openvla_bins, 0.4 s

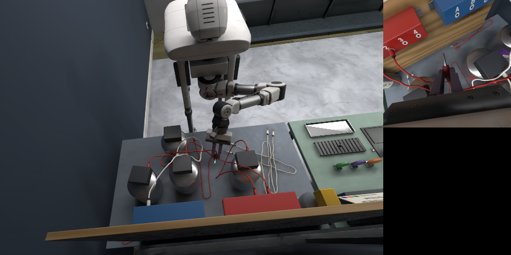R 115 131 841, -7 93 37, -97 -15 18, 15. Base. Camera 1910, -9 -53 -84

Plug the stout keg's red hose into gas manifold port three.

196 172 106 183 105 82 1 128 128 128
